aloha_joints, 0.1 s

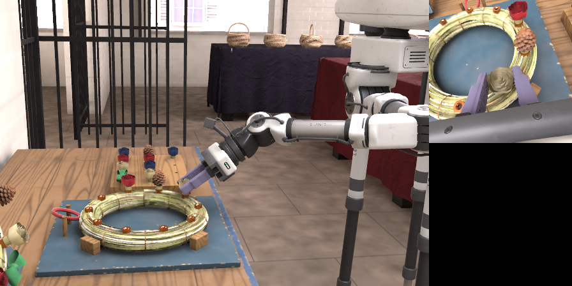R joints -76 92 96 127 137 47 -60, 793 55 81, 80 -15 -58, -19 -98 0, 36. Torso joints 578. Base. Camera 1174 1117 482, -38 -89 -26, -92 39 2
[-1.333, 1.614, 1.673, 2.210, 2.387, 0.813, -1.049, 0.32, 0.578, 0.000, 0.000, 0.000]

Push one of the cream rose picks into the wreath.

[-1.329, 1.616, 1.676, 2.207, 2.380, 0.813, -1.047, 0.49, 0.577, 0.000, 0.000, 0.000]
